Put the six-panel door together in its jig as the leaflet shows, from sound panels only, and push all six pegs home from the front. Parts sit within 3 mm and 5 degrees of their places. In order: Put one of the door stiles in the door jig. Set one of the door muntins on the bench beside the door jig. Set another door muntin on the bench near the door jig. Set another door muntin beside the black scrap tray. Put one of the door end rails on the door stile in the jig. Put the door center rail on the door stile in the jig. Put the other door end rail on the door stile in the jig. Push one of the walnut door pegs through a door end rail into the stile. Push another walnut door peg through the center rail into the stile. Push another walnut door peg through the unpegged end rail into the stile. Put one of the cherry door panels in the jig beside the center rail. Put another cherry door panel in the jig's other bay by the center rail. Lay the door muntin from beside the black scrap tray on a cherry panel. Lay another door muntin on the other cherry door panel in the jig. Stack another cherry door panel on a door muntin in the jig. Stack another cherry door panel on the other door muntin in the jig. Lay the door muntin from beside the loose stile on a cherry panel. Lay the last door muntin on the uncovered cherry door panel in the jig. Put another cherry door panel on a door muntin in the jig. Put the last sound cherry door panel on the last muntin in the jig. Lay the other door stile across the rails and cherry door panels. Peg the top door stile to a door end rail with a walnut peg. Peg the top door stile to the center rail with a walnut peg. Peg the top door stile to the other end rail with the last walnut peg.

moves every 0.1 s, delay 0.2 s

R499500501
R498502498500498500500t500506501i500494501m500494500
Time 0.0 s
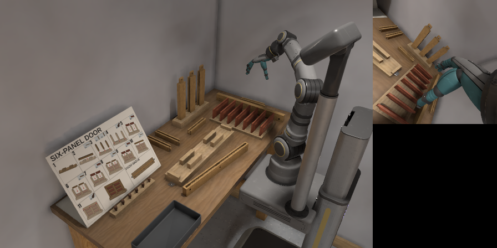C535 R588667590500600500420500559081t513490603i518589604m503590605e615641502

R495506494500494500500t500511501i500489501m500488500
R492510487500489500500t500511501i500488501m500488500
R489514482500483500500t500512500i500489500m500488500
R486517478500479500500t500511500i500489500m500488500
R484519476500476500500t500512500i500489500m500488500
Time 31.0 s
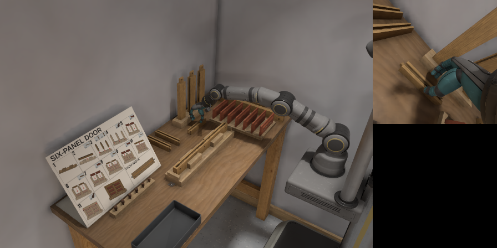C535 R518733596500600500417500555035t512516605i518562605m504563606e608679544

R501520500
R501514501
R501508501
hold
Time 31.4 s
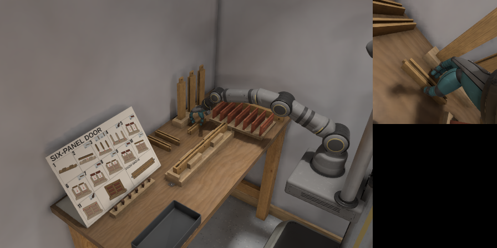C535 R518738596500600500416500555035t512516605i518562605m504563606e608680544

hold
hold
hold
Rt501510500i500491500m500490500
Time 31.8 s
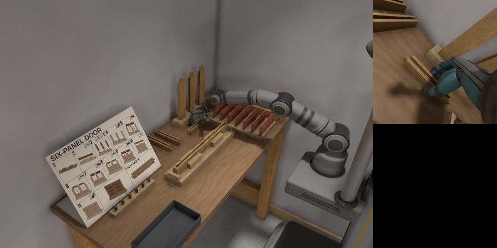C535 R518740596500600500416500555035t512516605i518562605m504563606e608680544

hold
Rt501508500
Rt501504500
Rt501505499i500496499m500498499
Rt501507498i500495499m499497498
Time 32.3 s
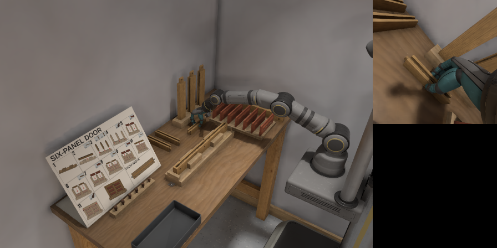C535 R518740596500600500416500555020t513523605i518555606m504555606e608680544

Rt501509497i500493498m499496497
Rt501510497i500492498m499495497
Rt500512496i500492497
Rt500513496i500491497m501496498
hold
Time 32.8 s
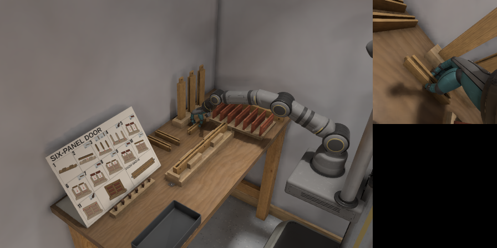C535 R518740596500600500416500555018t514523605i518554605m503553604e608680544

hold
R500491500
R500483500
R501473500
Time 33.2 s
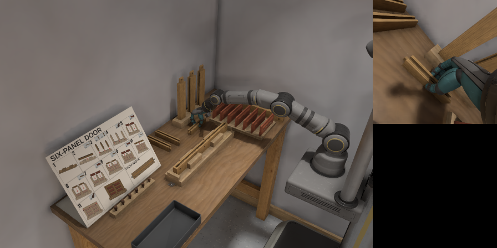C535 R518740596500600500416500555017t513524604i519553605m503553604e608680544

R501469500
R501470500
R501475501
R501483501
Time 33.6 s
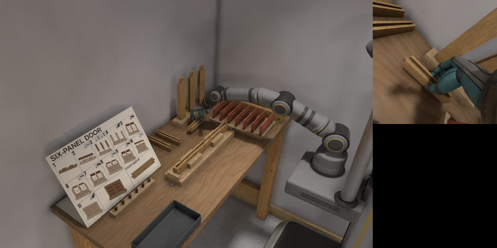C535 R518735596500600500416500555017t513524604i519553605m503554604e608678544

hold
hold
hold
hold
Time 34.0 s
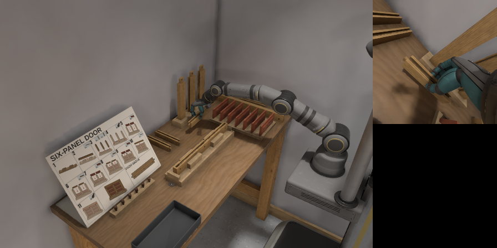C535 R518728596500600500416500555017t513524604i519553605m503554604e609677544

hold
R501497489
R501494477
R502489460500501500500
R503486448
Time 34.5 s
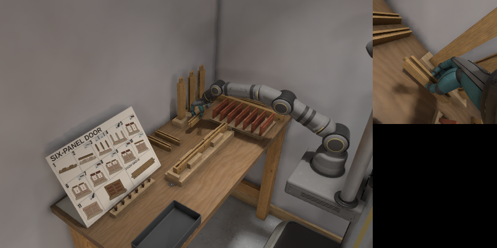C535 R518728596500600500416500555017t513524604i519553605m503554604e609677544

R505483438
R508481432499501500500
R511479429
R514480428
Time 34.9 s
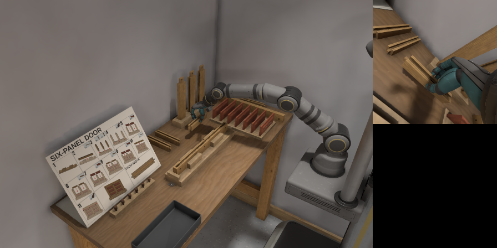C535 R519724582500600500417500555017t513524604i519553605m503554604e612667534

R517482428
R520485428499501499500
R524493429
R526502431
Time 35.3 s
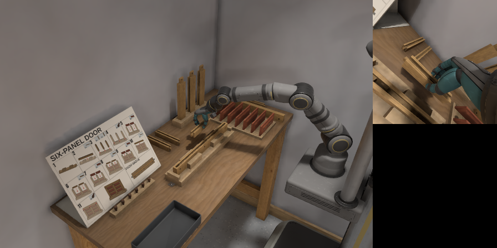C535 R522718559499600500417500556017t513524604i519553605m503554604e618657521

R526515434499501500500
R524526437
R519536441
R513540445
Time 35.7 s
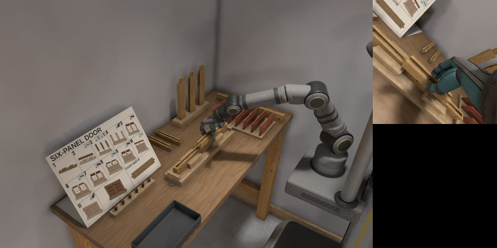C535 R529718537500600499418500557017t513524604i519553605m503554604e627651512

R508538454499501499500e496509473
R504533463
R502528476
R501525487
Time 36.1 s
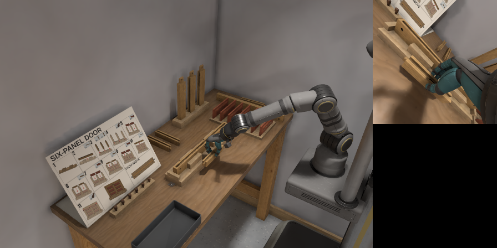C535 R533728521499600499418500557017t513524604i519553605m503554604e629651504

R501521495
R501517499
R501511500
hold
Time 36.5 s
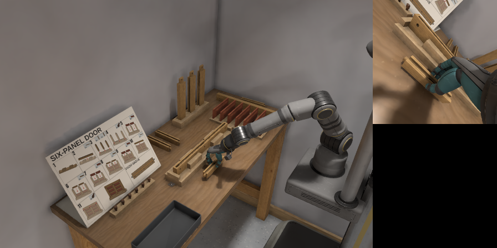C535 R534738513500600498419501558017t513524604i519553605m503554604e627654499

hold
R500500501
hold
hold
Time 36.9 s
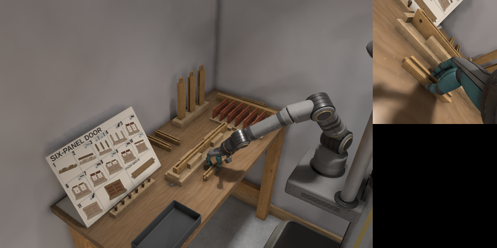C535 R534741513500600498419501558017t513524604i519553605m503554604e626655498

R500499501t499501500i499500500m500500501
R500497501t500501500i500500501m500500501
R500489501t500499500i500501500m500501500
R500481501500499500500t500499500i501501500m500501499
R500476502501496501500t500498500i500502499m500502499
R499475504502492500500t500498500i500503500m500503500
R496475508503486501500t500495500i500507500m500506501
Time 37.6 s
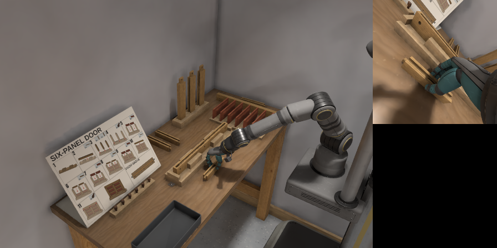C535 R534738513500600498418501558021t513521605i519555606m503555605e626654498

R494476511504482501500i500506500m500506501
R491478514505478501500i499505500
R489480515505477501500i499502500
R487482516505476501500t500499500
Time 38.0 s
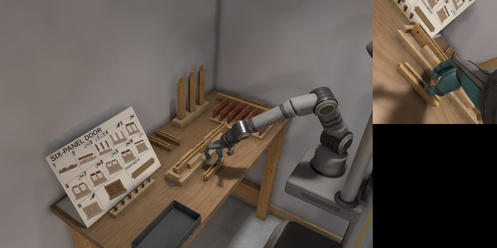C535 R533731514499600501412499548030t513518605i519561605m503560605e629651503

R486483516505475501500
R485484516506475501500
R484485515506475501500
R483486514506475502500
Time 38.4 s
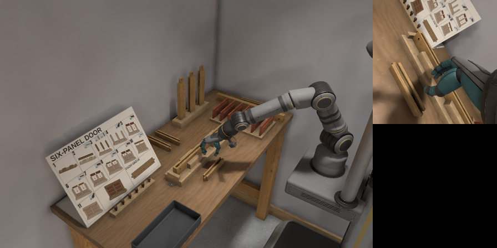C535 R529725519498600506403497524033t513516605i518562605m503562605e629650510

R482488514505475502500
R482488515505475502500
R482489516505475501500
R484490518505475501500
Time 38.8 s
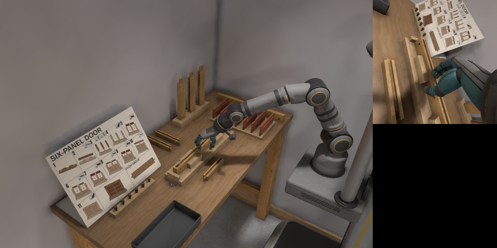C535 R525721523495599511400495500033t513516605i518562605m503562605e627651518

R486491521505476501500
R490493524505477502500
R494495525504479502500
R498497522504483502500
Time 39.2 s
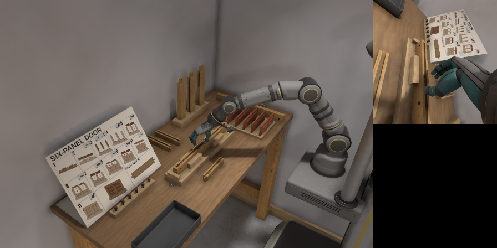C535 R519718528491598515405495471033t513516605i518562605m503562605e623654527

R500499518503487501500
R501500511
hold
hold
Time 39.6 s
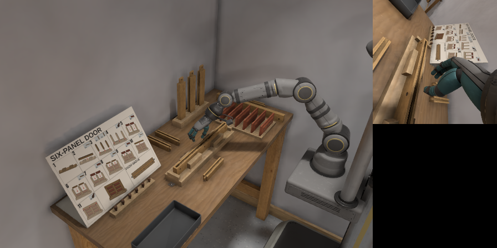C535 R517717535486597517412496453033t513516605i518562605m503562605e622657534

hold
hold
B501500500
B507504500
B519511500
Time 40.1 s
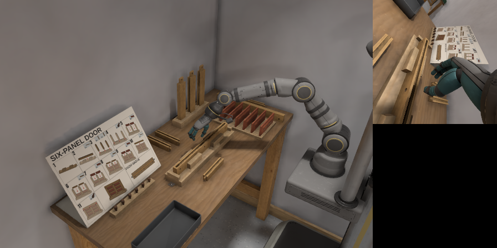C535 R517717537485597518414496449033t513516605i518562605m503562605e622657535

R498501501 B533518500
B544523500
B550526500
B551527500
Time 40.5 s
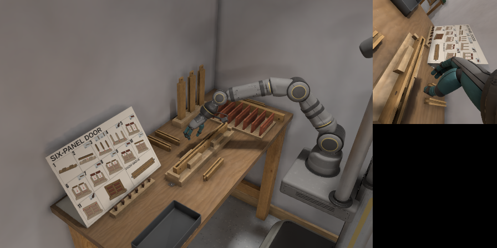C535 R509717538485597518414496449033t513516605i518562605m503562605e613657536

B547526500
B540522500
B530516500
B516509500
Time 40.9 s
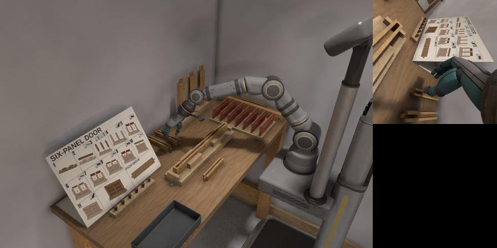C535 R485717541485597518414496449033t513516605i518562605m503562605e590657540

hold
hold
hold
hold
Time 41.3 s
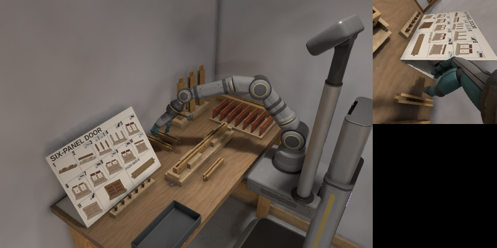C535 R476717543485597518414496449033t513516605i518562605m503562605e581657541

hold
hold
R498503508501497500500
R496507517501494500500
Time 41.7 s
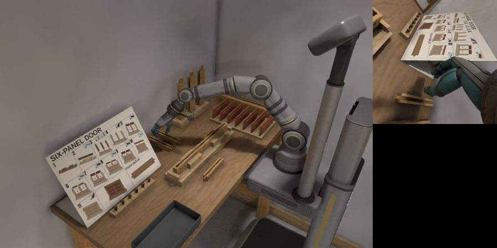C535 R476717542485597518414496449033t513516605i518562605m503562605e581657541

R495513527502490501500
R497516535503486501500
R501520540504482501500
R506522543504480501500
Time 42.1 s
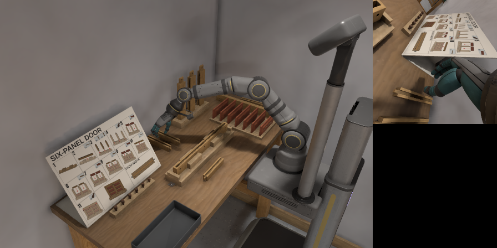C535 R475719546484597518417497445033t513516605i518562605m503562605e579660544

R510523544504479501500
R513522543504480501500
R514520539504483501500
R513517533503486501500
